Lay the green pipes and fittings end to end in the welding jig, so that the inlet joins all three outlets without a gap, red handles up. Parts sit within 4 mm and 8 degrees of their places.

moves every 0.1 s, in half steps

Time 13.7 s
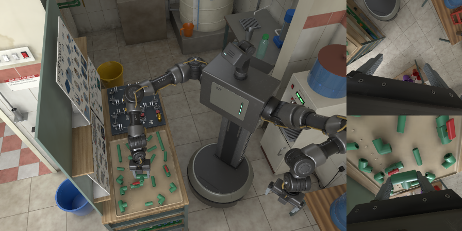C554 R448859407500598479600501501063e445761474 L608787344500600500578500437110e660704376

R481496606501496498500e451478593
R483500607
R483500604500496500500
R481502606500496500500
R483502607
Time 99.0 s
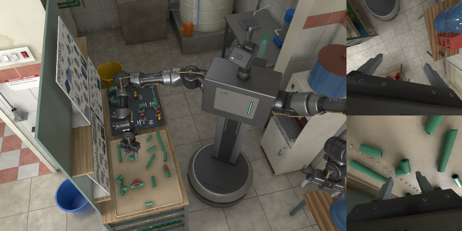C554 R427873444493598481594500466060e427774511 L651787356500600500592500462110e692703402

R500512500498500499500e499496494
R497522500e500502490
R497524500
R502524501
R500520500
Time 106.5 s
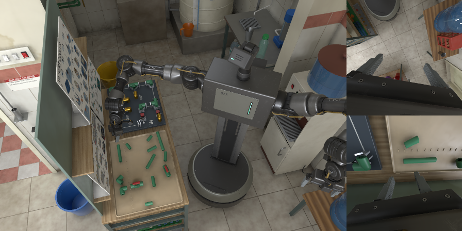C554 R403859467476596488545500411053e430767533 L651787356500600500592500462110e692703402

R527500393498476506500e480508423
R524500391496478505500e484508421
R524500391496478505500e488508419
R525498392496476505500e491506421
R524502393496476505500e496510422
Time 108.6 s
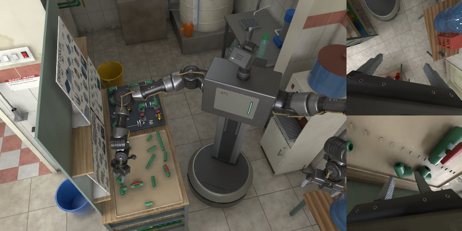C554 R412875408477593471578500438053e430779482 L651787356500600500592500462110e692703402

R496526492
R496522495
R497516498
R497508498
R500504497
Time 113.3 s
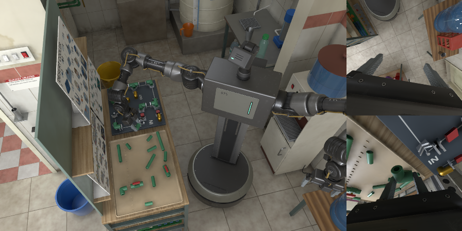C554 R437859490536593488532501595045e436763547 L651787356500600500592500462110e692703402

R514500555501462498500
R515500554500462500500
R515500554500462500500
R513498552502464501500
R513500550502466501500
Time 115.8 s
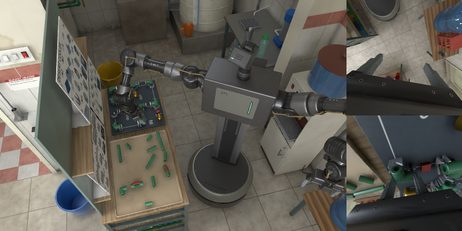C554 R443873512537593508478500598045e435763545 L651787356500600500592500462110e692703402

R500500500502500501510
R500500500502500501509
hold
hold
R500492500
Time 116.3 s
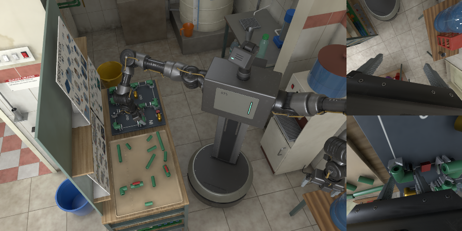C554 R443873512536593508478500598054e435763545 L651787356500600500592500462110e692703402

R500480500e505500514
R501464498e511496523
R503444492499498502500e516492529
R507440480498496506500
R513454462497494510500
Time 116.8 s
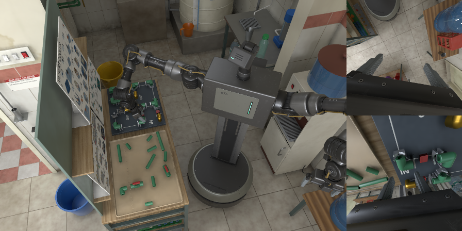C554 R444861510533594508477500597054e438762551 L651787356500600500592500462110e692703402

R518474441495490516482
R523488422492484524500
R525498409491482528500
R530500403490482530500
R530504403487484530500
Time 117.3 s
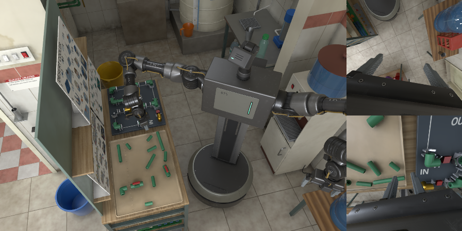C554 R450859487508600504463499593036e433764540 L651787356500600500592500462110e692703402

R531510401486482529500
R529522407485482526500
R527536413487484525500
R521546428487488520500
R517548448491490516500e498538422
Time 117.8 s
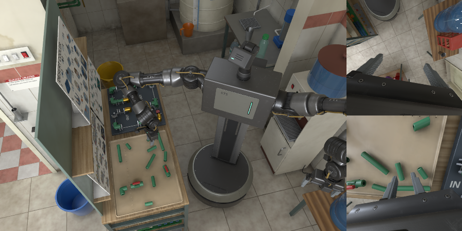C554 R457867464486599492450500587036e427774512 L651787356500600500592500462110e692703402

R511540468493494510500e503524450
R505528486496496505500
R500516497
hold
R500500500
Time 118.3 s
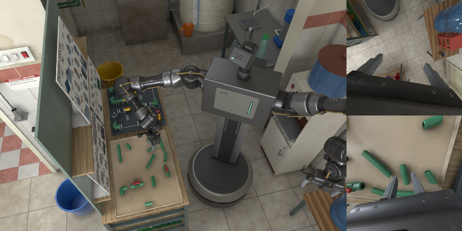C554 R457873461483598490448500585036e427778504 L651787356500600500592500462110e692703402

hold
hold
R500510500499500502500
R500520500
R500530500
R500532500
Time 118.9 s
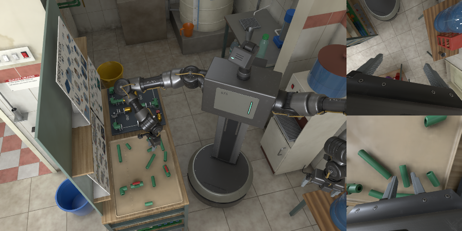C554 R457878461482598489448500585036e427780504 L651787356500600500592500462110e692703402

R500526500
R500520500
R500512500
R500506500
hold
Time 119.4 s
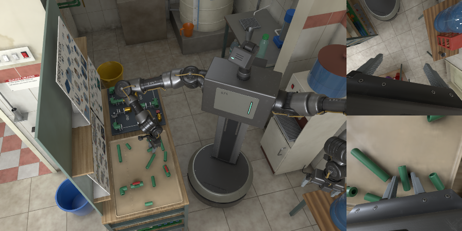C554 R457882461482598489448500585036e428783504 L651787356500600500592500462110e692703402

R500502500
R500500500500502500474
hold
hold
hold
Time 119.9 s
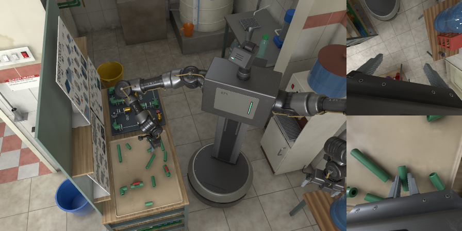C554 R457882461482598489449500586019e428783504 L651787356500600500592500462110e692703402

hold
R500488500
R500474500
R498450503
R496432509498504499500
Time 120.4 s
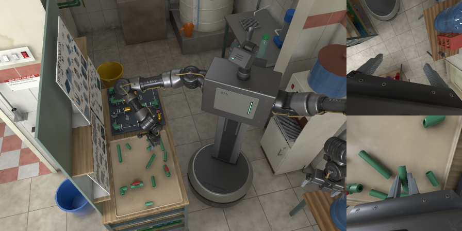C554 R457874462482598489449500586019e427780505 L651787356500600500592500462110e692703402

R487422520498510499500
R475424534498516499500
R464444548498524499500
R458466561497532498500
R450482567496534499500
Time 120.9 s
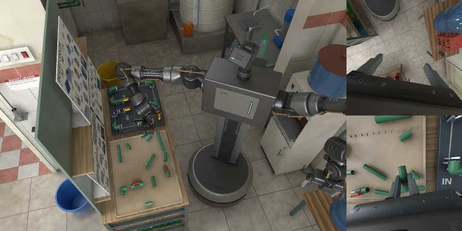C554 R449859473481598490468504595019e428769523 L651787356500600500592500462110e692703402

R448494571496536499500
R449500572496536499500
R450500570494536498500e539474599
R448500571493536500500e541476593
R448500571494536501500e542480581
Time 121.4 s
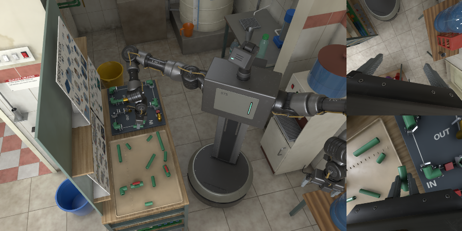C554 R435859493479597492501509600019e437762549 L651787356500600500592500462110e692703402

R449498572494536501500e541484573
R448498571494536501500
R449500572494536501500
R449500572496536502500
R450500570496536502500
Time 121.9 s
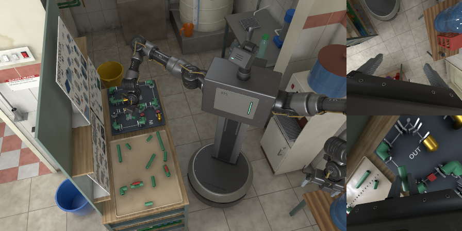C554 R422859512476597495534513593019e448758565 L651787356500600500592500462110e692703402

R448500571496536502500e531496535
R448500571496534502500e529498531
R449500569495534504500e525496526
R449500572495536504500e522498521
R449498572495538504500e519502519
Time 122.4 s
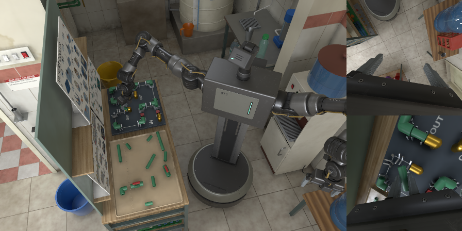C554 R408859531473596499562518576019e455756573 L651787356500600500592500462110e692703402

R450498570498536503500e512508514
R449500572496536505500
R449502569496536505500
R449500569496536505500
R449498569499536504500
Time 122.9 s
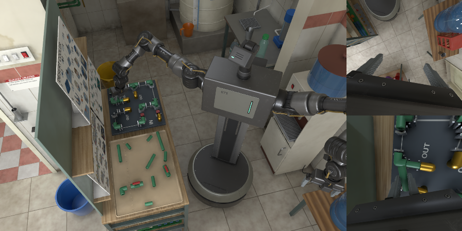C554 R394859551470595505583523551019e458758575 L651787356500600500592500462110e692702401

R450500570499536504500
R450500567499534504500e493514492
R452500564498532506500
R461506553499526504500
R471514539500520503500
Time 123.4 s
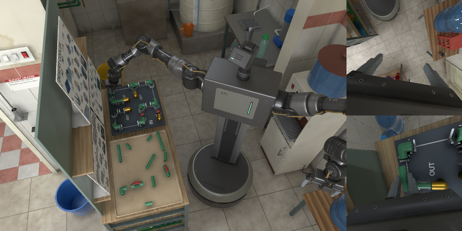C554 R383860567470594512593527525019e455761573 L651787356500600500592500462110e692703402

R481524523500514503500
R489528512
R495524504
R497516500
R498508499
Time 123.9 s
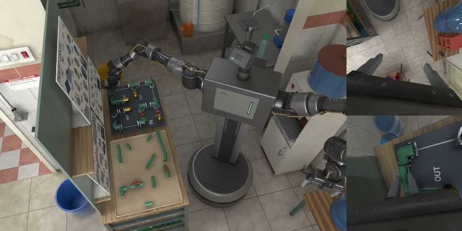C554 R380866569469594514594528521019e452765570 L651787356500600500592500462110e692703402

hold
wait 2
R498504499
R497510500
R497516500502500501500
R500520500
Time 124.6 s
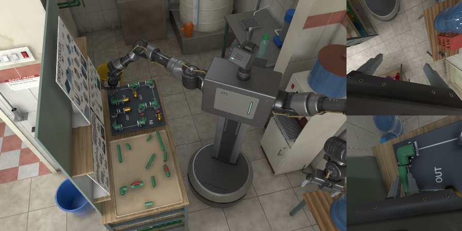C554 R380868569469594514594528521019e451766568 L651787356500600500592500462110e692703402

R501522498
R500522500
R500516500
R500510500
hold
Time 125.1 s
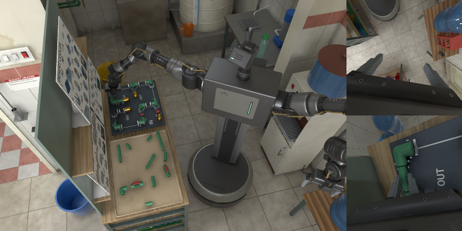C554 R380873569469594515594528521019e450769567 L651787356500600500592500462110e692703402

hold
hold
R500502500500500500510
hold
R500500500
hold
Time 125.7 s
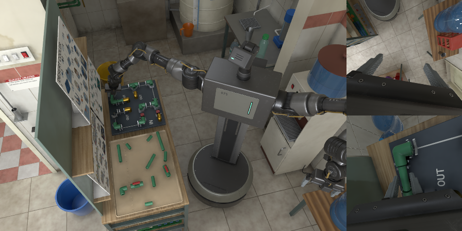C554 R380873569469594515594528521029e449769567 L651787356500600500592500462110e692703402

R502498501
R504488501
R509474502
R516454499
R520440493498500499500e527468530
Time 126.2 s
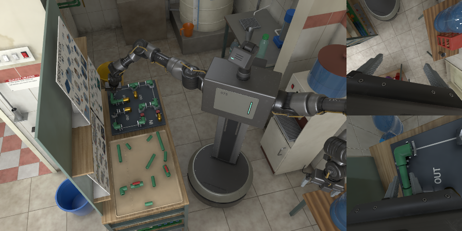C554 R382868569469594515594528521029e452766570 L650787356500600500592500462110e692703402

R524444478498496496500e524472525 Le500498500
R528460459498494496506
R529480434499492494500
R529494417497490490500
R531500404497486490500
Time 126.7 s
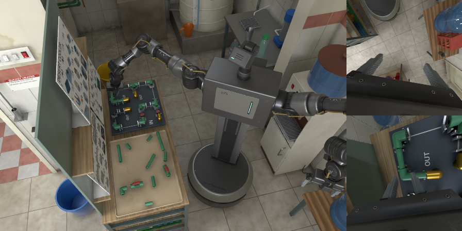C554 R389859556472595511593524527035e454760572 L651787356500600500592500462110e692703402

R534500403497486490500
R537500400497488490500e476508475
R537500400496488489500
R535500402497486490500
R534502403498486489500
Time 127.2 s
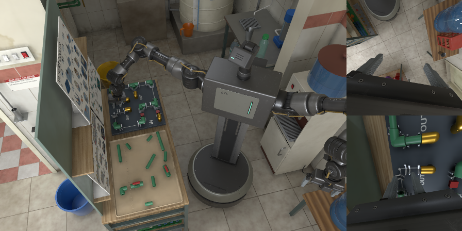C554 R398859529479598506591517537035e448761565 L651787356500600500592500462110e692703402

R535500402498488489500
R535500402497488490500
R535500402497488490500
R535500402498488489500
R537500400498488489500
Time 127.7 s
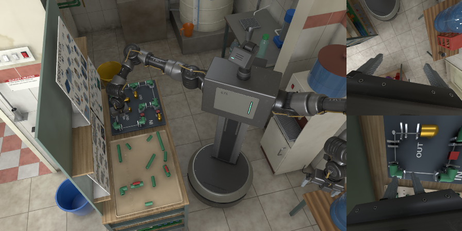C554 R407859503488599502587510547035e438763550 L651787356500600500592500462110e692703402

R534502401498488489500
R534510403500488490500
R534518403499488492500
R531532411499488492500
R528544421499490492500
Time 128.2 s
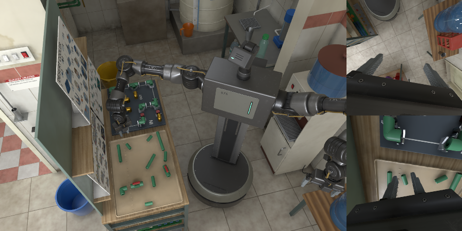C554 R416863477496600500582503557035e429766529 L651787356500600500592500462110e692703402

R522548439499494494500
R515544459498496496500
R508532479500498497500
R503520492
R501508498
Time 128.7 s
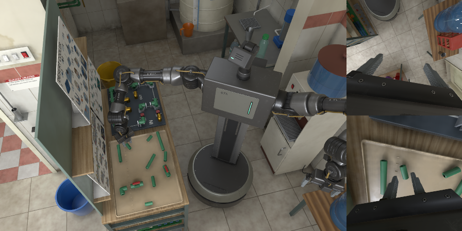C554 R419873467500600500580500560035e427771517 L651787356500600500592500462110e692703402

hold
R500500500
hold
R500502500
R499510502500498500500
R499518502
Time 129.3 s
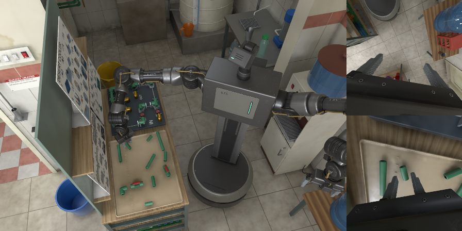C554 R419875467500600500580500560035e427771517 L651787356500600500592500462110e692703402

R500526500
R500528500e498502486
R500524500e498500489
R500518500e500508493
R502512501e501506496
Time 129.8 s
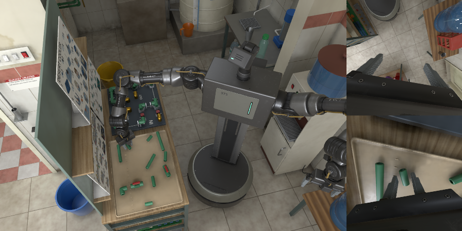C554 R419881467500600500580500560035e427773514 L651787356500600500592500462110e692703402

R500508500
hold
hold
R502500501500500500474
hold
hold
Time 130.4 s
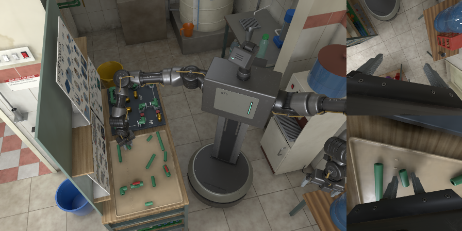C554 R419882467500600500580500560031e427773514 L651787356500600500592500462110e692703402

hold
hold
hold
R500496500
R500486500
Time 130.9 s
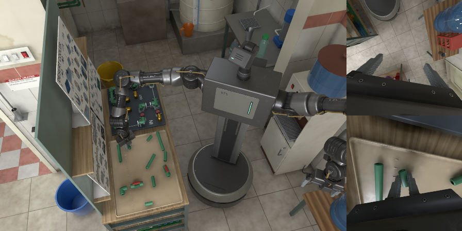C554 R419881467500600500580500560019e427773514 L651787356500600500592500462110e692703402

R500474500
R499452504
R500432513
R500422530501504498500
R500424550502506497500
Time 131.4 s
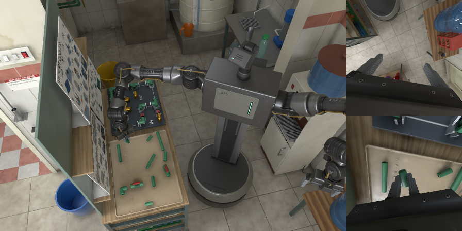C554 R419866471500600500581500559019e428768522 L651787356500600500592500462110e692703402

R501442573504508495500
R500464590505510494500
R501484600505510494500
R500496604505510494500
R501500606505512494500e534496572
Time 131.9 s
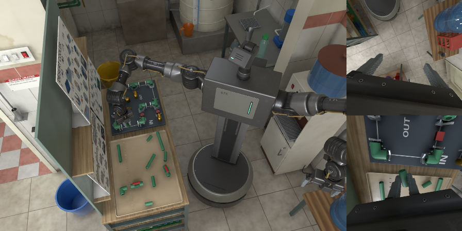C554 R420859496506600503585493551019e434764543 L651787356500600500592500462110e692703402

R501500606505512494500
R501500606503512492500
R502500608505512494500e534476558 Le498500499
R501500606505510494500e533474549
R500500604505510494500e533480547
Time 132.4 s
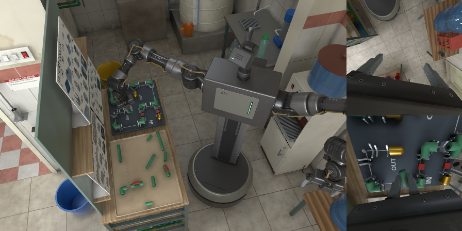C554 R420859522512599506589487543019e444760560 L651787356500600500592500462110e692703402

R500500604503512492500e534486545
R500500604503512492500e532486541
R501500606503512492500e529490534
R503500604504512495500
R501500606505510494500
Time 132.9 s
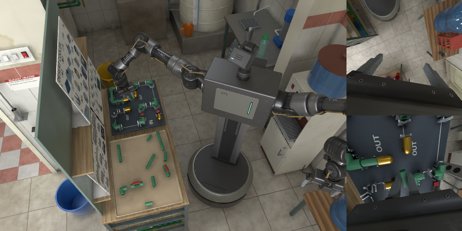C554 R421859553520598506593479531019e452757569 L651787356500600500592500462110e692703402

R500498604503510492500
R501500600502512494500
R500502594502510494500
R500506577504508495500
R502514558502506497500
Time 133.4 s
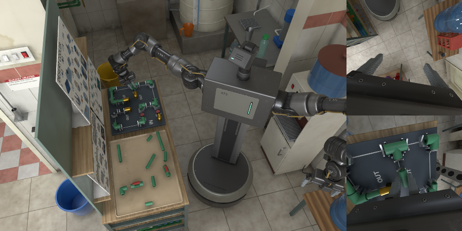C554 R421860577526596506594473522019e453755570 L651787356500600500592500462110e692703402

R501524536501504498500
R500528517
R499524504
R500514500
R500506500
